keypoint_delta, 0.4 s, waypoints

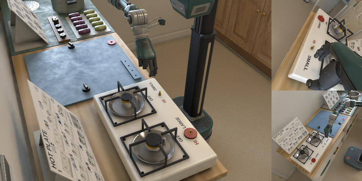R 47 760 1040, 1 100 1, 30 0 -96, 59, tips 15 10 124, 24 84 125, 6 84 125, -10 40 66, -21 39 59. Base. Camera 1767, -1 65 76, 100 2 0

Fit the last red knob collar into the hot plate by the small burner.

R502501498499499497496499506t499500500i500500500m500500500r500500500l500500500 B500482500
